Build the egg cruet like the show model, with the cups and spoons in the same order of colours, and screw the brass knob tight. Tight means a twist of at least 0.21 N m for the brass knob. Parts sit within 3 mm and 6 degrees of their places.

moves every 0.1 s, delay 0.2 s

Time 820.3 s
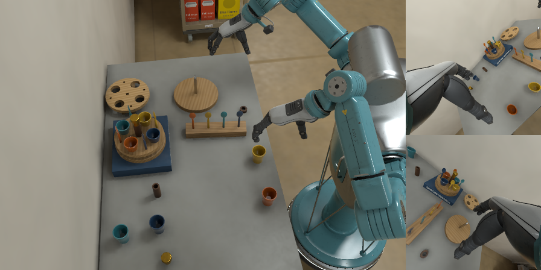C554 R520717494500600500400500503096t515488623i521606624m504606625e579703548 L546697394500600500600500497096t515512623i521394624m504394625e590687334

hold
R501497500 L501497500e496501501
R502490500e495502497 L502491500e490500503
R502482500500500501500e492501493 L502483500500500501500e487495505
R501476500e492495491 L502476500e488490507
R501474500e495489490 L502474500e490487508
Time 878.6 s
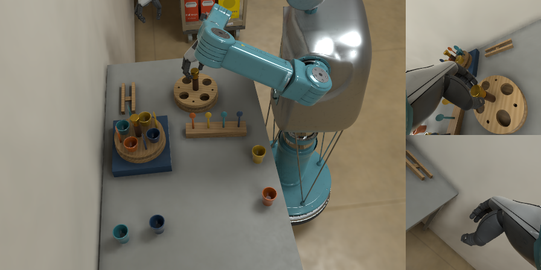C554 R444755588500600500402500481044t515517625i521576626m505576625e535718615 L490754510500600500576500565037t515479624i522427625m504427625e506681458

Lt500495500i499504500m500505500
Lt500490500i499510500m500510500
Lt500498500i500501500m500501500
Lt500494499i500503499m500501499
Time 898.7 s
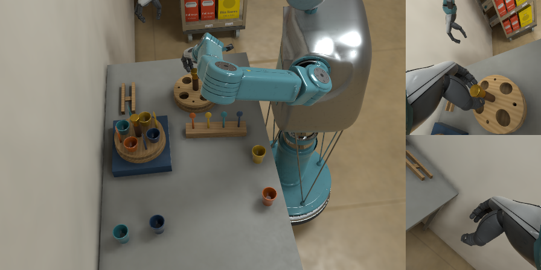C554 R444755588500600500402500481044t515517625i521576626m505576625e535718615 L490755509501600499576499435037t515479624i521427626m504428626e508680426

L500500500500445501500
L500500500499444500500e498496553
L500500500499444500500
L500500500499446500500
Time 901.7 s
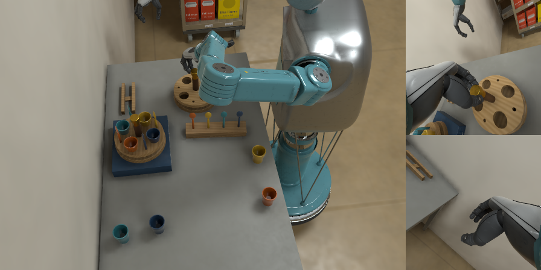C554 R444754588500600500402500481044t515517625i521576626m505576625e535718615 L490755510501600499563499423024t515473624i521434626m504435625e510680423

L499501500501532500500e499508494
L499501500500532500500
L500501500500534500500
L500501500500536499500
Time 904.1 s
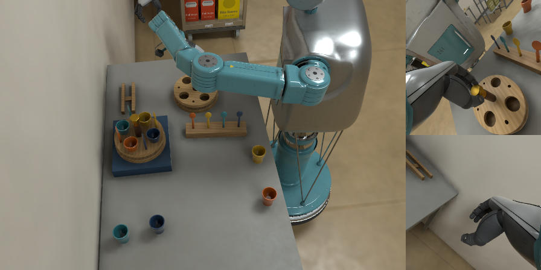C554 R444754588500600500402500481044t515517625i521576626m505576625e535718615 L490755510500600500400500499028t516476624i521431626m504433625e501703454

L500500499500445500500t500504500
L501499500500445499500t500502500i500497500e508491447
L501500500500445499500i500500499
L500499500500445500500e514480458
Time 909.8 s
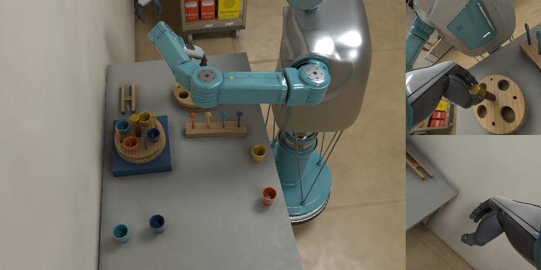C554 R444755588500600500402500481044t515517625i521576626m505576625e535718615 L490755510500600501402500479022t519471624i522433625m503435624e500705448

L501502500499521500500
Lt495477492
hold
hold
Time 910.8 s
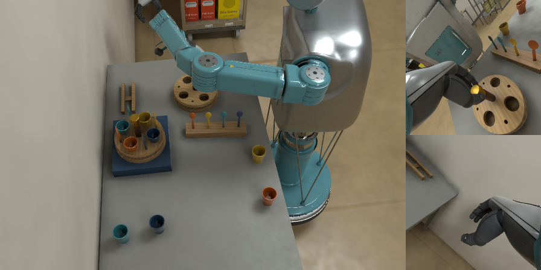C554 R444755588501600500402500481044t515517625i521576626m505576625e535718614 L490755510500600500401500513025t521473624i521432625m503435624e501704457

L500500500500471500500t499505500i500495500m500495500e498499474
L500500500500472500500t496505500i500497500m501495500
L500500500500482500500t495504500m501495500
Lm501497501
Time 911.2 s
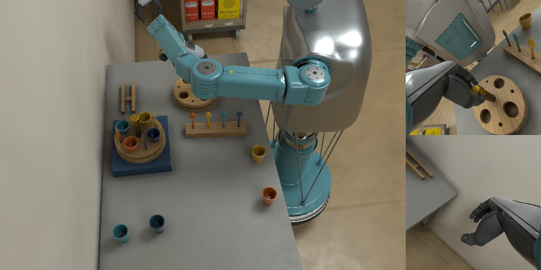C554 R444755588500600500402500481044t515517625i521576626m505576625e535718615 L490755510500600500402500479032t521477624i521428625m503431624e500704447

Lt497501500
hold
Lt499500500
hold
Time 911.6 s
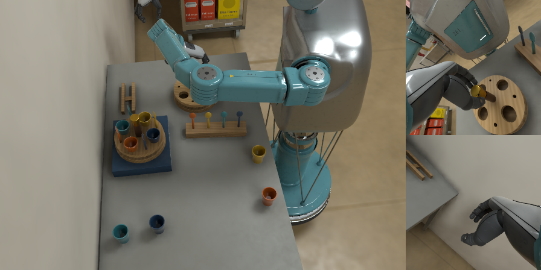C554 R444755588500600500402500481044t515517625i521576626m505576625e535718615 L490755510500600500405500469037t515479624i521427625m504427625e500704445

Lt500497500i500502500m500503500
Lt500492500i500508500m500509500
Lt500498500i500501500m500501500
L500500500500499500500t500490498i500506499m500503499
Lt501481495i499511497m500505498
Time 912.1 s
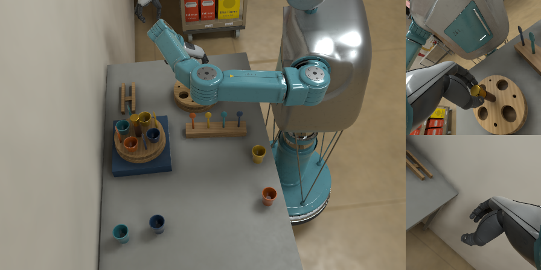C554 R444755588500600500402500481044t515517625i521576626m505576625e535718615 L490755510500600500405500469028t515475624i521432625m504432626e500704445

Lt502475492i499516496m500509497
L501500500500502500500
L501501500500508500500t503476492i499516495m500507498
L501502499500517500500
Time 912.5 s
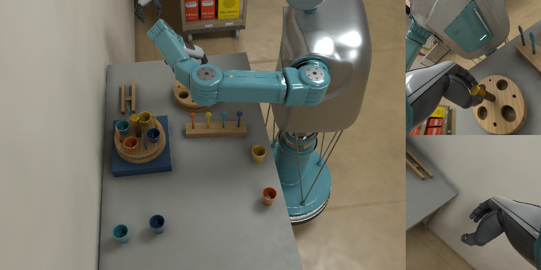C554 R444755588501600500402501481044t515517625i521576626m505576625e535718615 L490755510500600500405500469023t515472624i521433625m504435624e500704445

L500503499500530500500t502476492e501499528
L500503499500539500500
L500503499499528500500
L500503498499512500500t496476492
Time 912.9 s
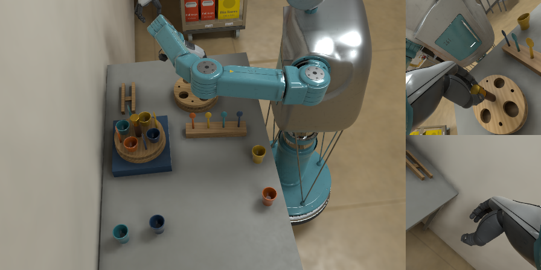C554 R444754588500600500402500481044t515517625i521576626m505576625e535718615 L490755510500600501400500506022t520472624i520433625m503436624e501704455

hold
Lt494477492i500517495
hold
L500502499t496488497i500509498m501502499
Lt501500500i500499500m500501500
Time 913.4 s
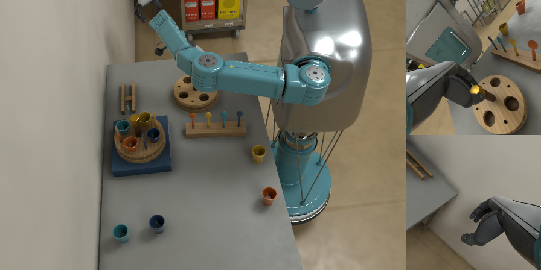C554 R444755588500600500402500481044t515517625i521576626m505576625e535718614 L490755510500600500401500516022t520471624i520433625m503436624e501704457

L500501499t500501500m500499500
Lt500501500i500498500m500499500
L500500499t499501500i500498500m500498500
L500499500t500502500i500497500m500497500
L500495500t498510500i500492500m500490500
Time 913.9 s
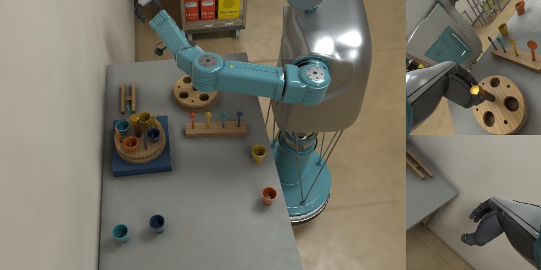C554 R444755588500600500402500481044t515517625i521576626m505576625e535718615 L490755509500600500401500516027t521474624i520431625m503433625e501704457

L500488500t496515500i500487500m501484500
L499484493500496500500t496516500i501485500m501484500
L497486481500489500500t497511500i501491500e498490474
L494491470500484500500e499492460
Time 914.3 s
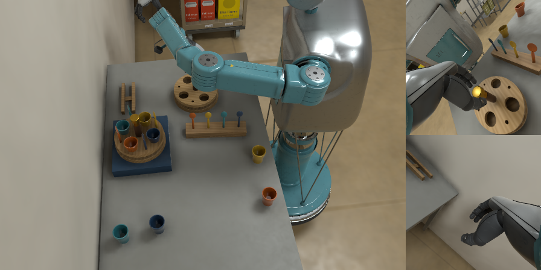C554 R444755588500600500402500481044t515517625i521576626m505576625e535718615 L490751509500600500401500514055t517487624i520418625m504418625e501702456

L493496464500482500500t499502500
L493500463500481499500
L493502464500481499500t499500500
L493502464500481500500e508501457
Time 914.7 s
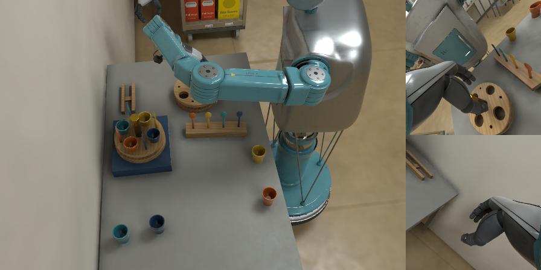C554 R444754588500600500402500481044t515517625i521576626m505576625e535718615 L487748495500600500401500489064t516493624i521414625m504414625e501701438

L493503463500481500500e510499459
L493503463500481500500
L493503464500481500500
L493503464500481500500
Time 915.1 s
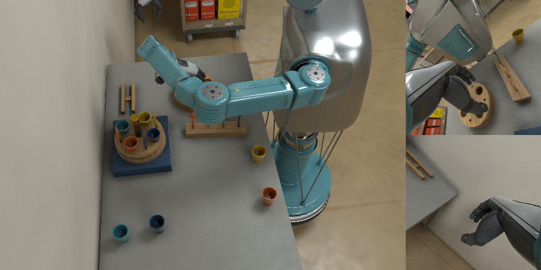C554 R444754588500600500402500481044t515517625i521576626m505576625e535718615 L484750480500600500407500462064t515493624i521414625m504414625e505701421

L493504464500481499500
L493504463500481499500e518501469
L492504463500481500500
L493504464500481501500
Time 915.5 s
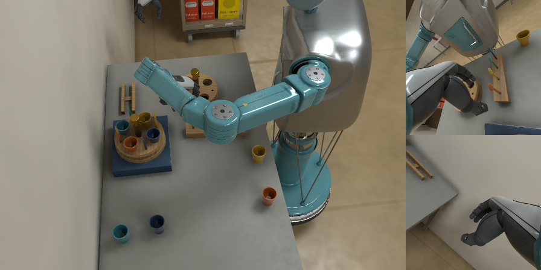C554 R444755588500600500402500481044t515517625i521576626m505576625e535718615 L481751464501600500421501438064t515493624i521414625m504414625e512703406

L493505464500482500500
L493505464500482500500
L493504464500481500500
L493504464500481500500e521499480
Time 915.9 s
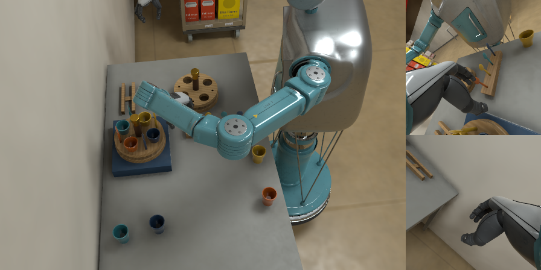C554 R444755588500600500402500481044t515517625i521576626m505576625e535718615 L478753449500600500441500419064t515493624i521414625m504414625e520704395

L493505464500481500500
L493505464500481500500
L493505463499481500500
L493505464499481500500
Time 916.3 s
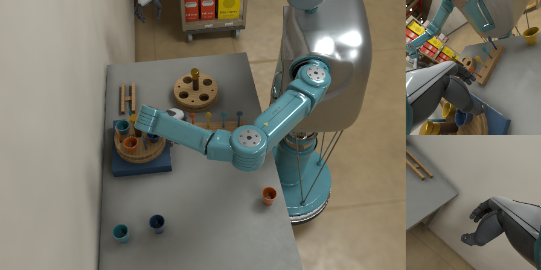C554 R444755588500600500402500481044t515517625i521576626m505576625e535718614 L475755434500600501466501406064t515493624i521414625m504414625e528705387

L493505464500481500500
L493505464500482500500
L493505463500482500500
L493506464500481500500
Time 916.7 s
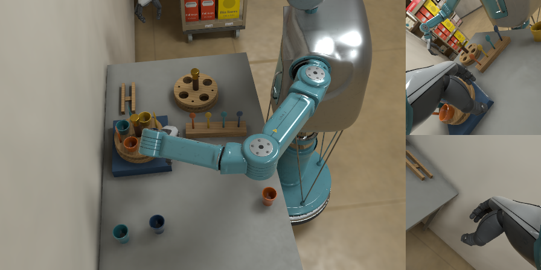C554 R444755588500600500402500481044t515517625i521576626m505576625e535718614 L472757419500600500492500400064t515493624i521414625m504414625e535706383

L493506464499481500500
L493506464499481500500
L493506464500481500500
L493506464500481501500
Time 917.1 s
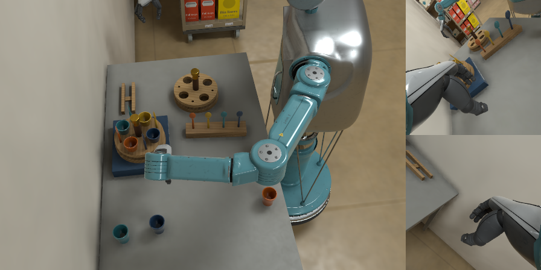C554 R444755588500600500402500481044t515517625i521576626m505576625e535718614 L468759404501600500520500402064t515493624i521414625m504414625e539708380

L493507464500481501500
L493507465499481500500e505498498
L493508465499481500500
L493508465500481500500
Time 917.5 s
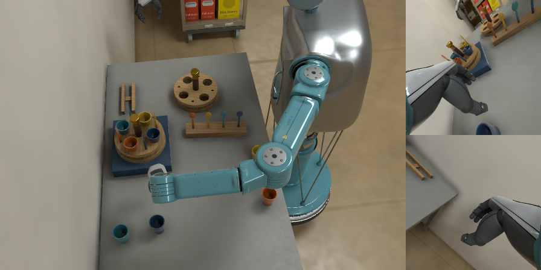C554 R444754588500600500402500481044t515517625i521576626m505576625e535718614 L465762389500600500546500411064t515493624i521414625m504414625e542708378

L493510466500482500500
L494511471499484500500
L495511478499487500500
L498509486499491500500
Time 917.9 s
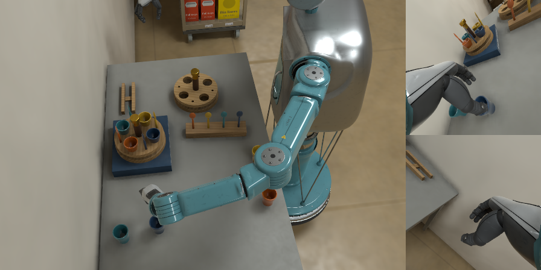C554 R444755588500600500402500481044t515517625i521576626m505576625e535718614 L462766375501600501567500426064t515493624i521414625m504414625e541709379

L499505494
hold
hold
hold
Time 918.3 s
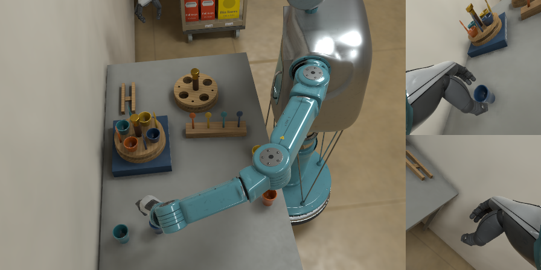C554 R444755588500600500402500481044t515517625i521576626m505576625e535718614 L462769371501600500573499432064t515493624i521414625m504414625e541710379

L499508501
L499517501
L499521501
L500519500500500501500
L500511501
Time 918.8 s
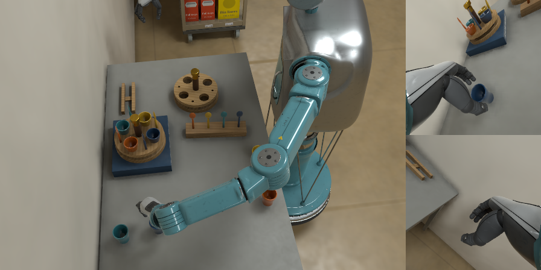C554 R444755588500600500402500481044t515517625i521576626m505576625e535718614 L461774371501600500573499431064t515493624i521414625m504414625e540712380

L500504500
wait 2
Lt500494500i500506500m500505501
Lt500488500i500511500m500511501
Lt500488500i500512500m500512500
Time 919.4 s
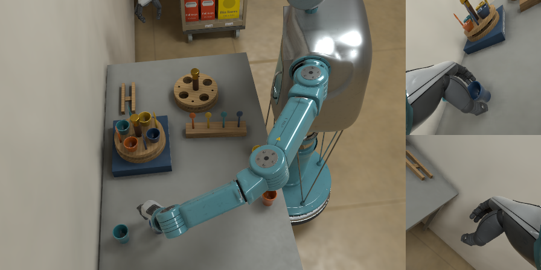C554 R444755588500600500402500481044t515517625i521576626m505576625e535718614 L461777372500600500573500431064t515493624i521414625m504414625e540713380

Lt500498500i500503500m500503500
Lt500497500i500502500m500500499
Lt500493499i500505499m500502499
L500496502
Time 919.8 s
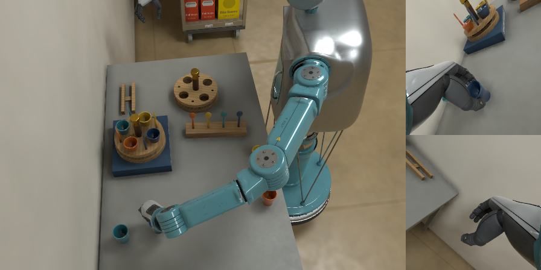C554 R444755588500600500402500481044t515517625i521576626m505576625e535718614 L461777372500600500573500431044t515483624i521424625m504424625e540713380

L501488505500499500500t500493499i500505499m500503500
L502480513500497500500i500505499m500503500
L503476525501494500500t501493499
L504475536501492500500
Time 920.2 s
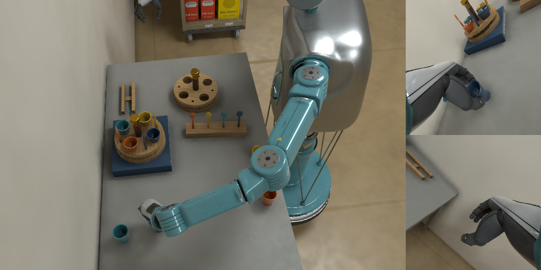C554 R444755588501600500402501481044t515517625i521576626m505576625e535718614 L461774373500600500574500432040t515480624i521426625m504426625e543711378

L505474543500491500500i499505500
L506474547500491500500
L506474549501491500500
L507475550501490500500
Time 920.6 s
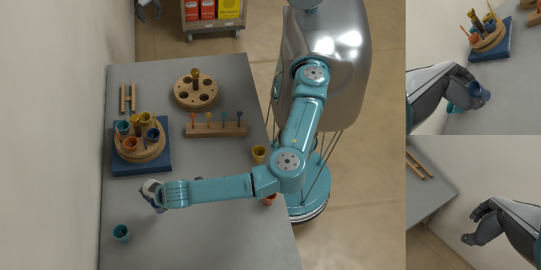C554 R444755588501600500402500481044t515517625i521576626m505576625e535718614 L463764388500600499581500441039t515480624i521426625m504426625e553708374

L507476550501490500500
L506476551501490500500
L506476551501490500500
L506477550501490499500
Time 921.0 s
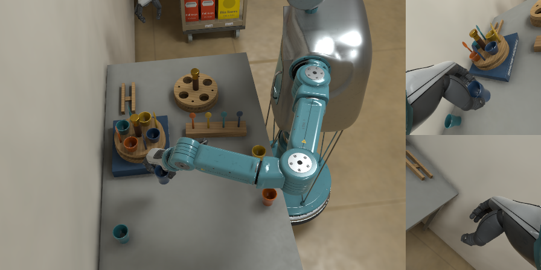C554 R444755588501600500402501481044t515517625i521576626m505576625e535718614 L467753409500600500588500453039t515480624i521427626m504426625e555707373

Re500500501 L506477550501490499500e480489507
L506477550501490500500
L506476550500490500500
L507478551500490499500
